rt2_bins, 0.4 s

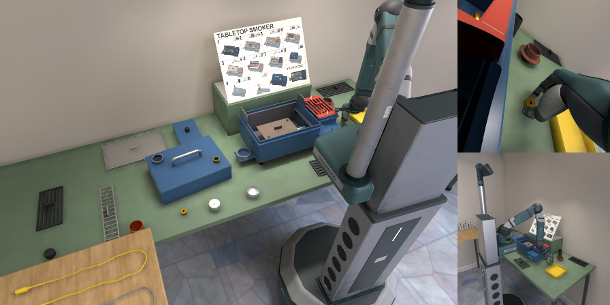R 451 -177 17, 0 0 -100, 90 -45 0, 10, tips 16 28 124, 16 62 125, 7 44 71. Base. Camera -532 672 960, 70 -18 -69, -28 -96 -3

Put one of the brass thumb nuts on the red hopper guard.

0 136 143 178 128 128 138 255 128 128 128 128 127 128 128 128 126 128 128 128
